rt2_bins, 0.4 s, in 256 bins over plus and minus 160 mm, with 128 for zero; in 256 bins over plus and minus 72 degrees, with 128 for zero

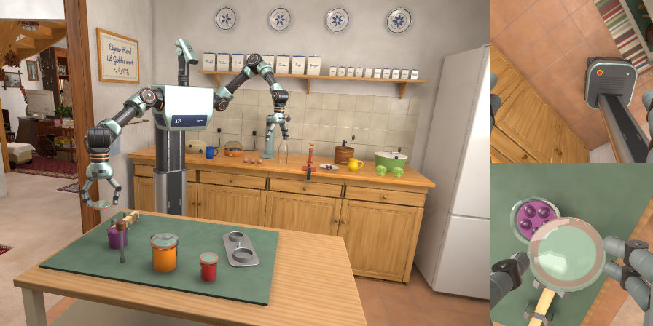R 493 -584 181, 13 -6 -99, -42 -91 0, 65, tips 0 -46 145, 12 36 146, -12 35 146. L 449 378 348, 1 -1 -100, 0 -100 1, 126, tips 0 75 145, 12 -74 147, -12 -74 147. Base. Camera 1599 -874 604, -73 64 -24, 65 76 5

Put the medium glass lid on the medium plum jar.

0 133 127 125 128 129 128 154 128 128 128 128 128 128 128 128 128 139 124 125 128 129 128 0 128 128 128 128 128 128 128 128 128 121 131 128
